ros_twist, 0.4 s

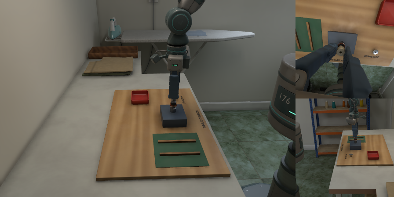R 567 -127 115, 1 0 -100, -44 -90 0, 22. Camera 874 569 472, -26 -86 -45, -96 29 -1

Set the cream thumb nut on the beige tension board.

twist: {linear: {x: -0.002, y: 0.043, z: 0.059}, angular: {x: 0.01, y: 0.00, z: -0.54}}
gripper: {position: 0.000}
